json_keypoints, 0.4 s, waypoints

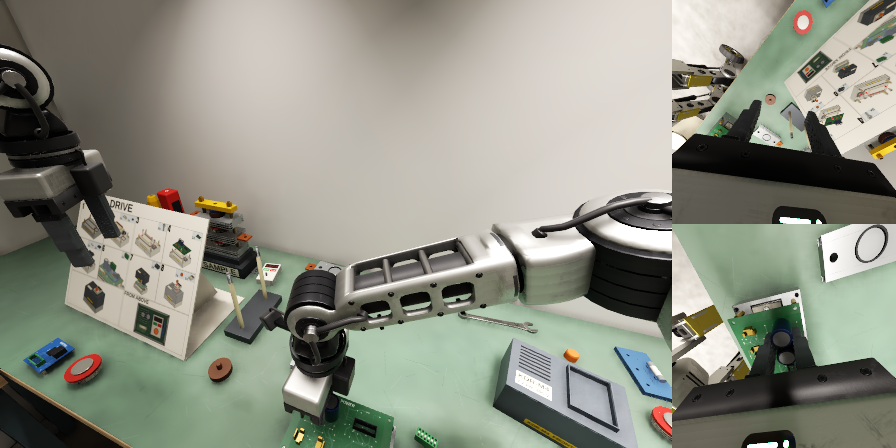R 327 78 92, 0 0 -100, 99 -16 0, 23. L 371 420 311, 0 0 -100, 92 38 0, 62. Base. Camera 129 17 524, 85 17 -50, 19 -98 0
{"right": {"points": [327.7, 78.8, 212.5, 305.8, 81.8, 92.6, 348.5, 74.7, 92.4]}, "left": {"points": [370.3, 419.8, 431.3, 408.3, 435.5, 311.3, 332.9, 404.1, 311.2]}, "base": [0.0, 0.0, 0.000]}

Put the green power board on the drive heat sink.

{"right": {"points": [328.3, 79.9, 204.5, 311.8, 82.0, 84.6, 343.9, 76.7, 84.4]}, "left": {"points": [370.2, 419.9, 431.2, 408.3, 435.6, 311.3, 332.8, 404.2, 311.1]}, "base": [-0.1, 0.0, 0.000]}
